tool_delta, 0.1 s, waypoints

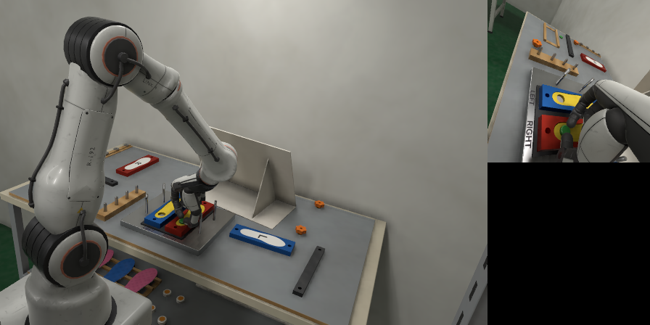R -111 631 976, 1 100 3, -59 -2 81, 4, tips 25 48 155, 25 83 157, 9 64 89, -15 60 80, -32 59 73. Base. Camera 683, 4 39 92, 99 -11 0

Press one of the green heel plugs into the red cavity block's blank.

R500500499501500500496t501508497i501492496m500500501r500500500l501499502 B500500500
